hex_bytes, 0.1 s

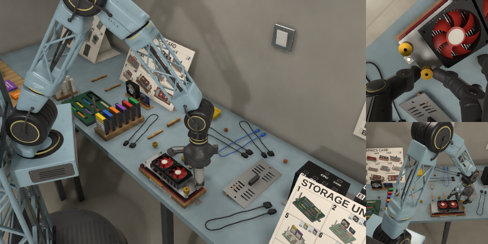R 55 908 856, 1 100 0, -7 0 100, 16, tips 0 -21 176, 30 94 176, 0 18 178, -30 95 176. Base. Camera 983, 0 61 79, 100 0 0

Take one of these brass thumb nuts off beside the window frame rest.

8018017E5800800800FD98007EE80180080080080080D800800800800800800800
